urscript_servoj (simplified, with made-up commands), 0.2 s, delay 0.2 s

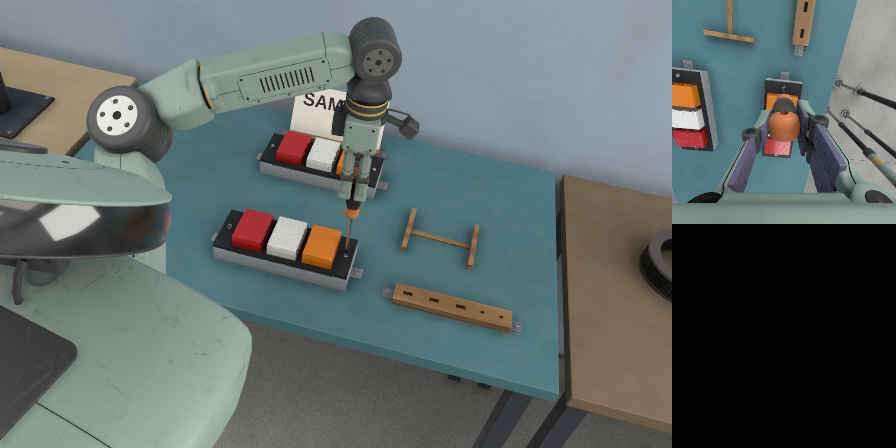R joints -42 119 71 91 59 106 14, 680 -94 226, 0 0 -100, -95 -30 0, 31. Torso joints 608. Base. Camera -64 -344 894, 67 25 -70, 43 -90 10
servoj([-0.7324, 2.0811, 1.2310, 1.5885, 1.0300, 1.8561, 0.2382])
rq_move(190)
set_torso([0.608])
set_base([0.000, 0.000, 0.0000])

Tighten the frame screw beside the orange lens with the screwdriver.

servoj([-0.7402, 2.1090, 1.2507, 1.5969, 1.0043, 1.8309, -0.4783])
rq_move(255)
